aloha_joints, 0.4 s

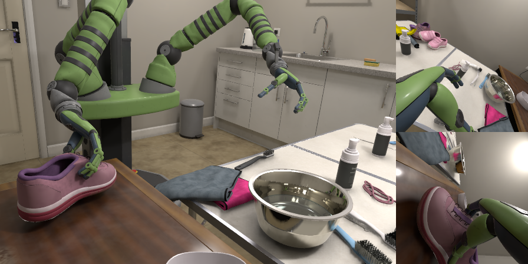R joints -27 59 -67 116 -24 -55 -13, 704 -470 807, 52 -58 -63, 82 54 18, 79, tips 15 -7 145, 24 88 144, 6 87 144. L joints 33 35 31 101 -15 2 45, 752 218 908, 26 -78 -58, -86 -45 23, 112, tips 15 22 143, 23 -104 144, 6 -105 143. Torso joints 364. Camera 1387 -665 1142, -72 61 -32, 63 78 6
[0.569, 0.616, 0.544, 1.771, -0.267, 0.042, 0.784, 0.95, 0.015, 0.022, 0.143, 0.023, -0.104, 0.144, 0.006, -0.105, 0.143, -0.465, 1.023, -1.163, 2.021, -0.420, -0.959, -0.222, 0.67, 0.015, -0.007, 0.145, 0.024, 0.088, 0.144, 0.006, 0.087, 0.144, 0.364]

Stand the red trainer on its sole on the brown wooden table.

[0.570, 0.617, 0.545, 1.770, -0.267, 0.043, 0.784, 0.95, 0.015, 0.023, 0.143, 0.023, -0.105, 0.144, 0.006, -0.105, 0.144, -0.452, 1.039, -1.150, 2.017, -0.405, -0.972, -0.224, 0.55, 0.016, 0.021, 0.149, 0.022, 0.064, 0.141, 0.006, 0.074, 0.142, 0.364]
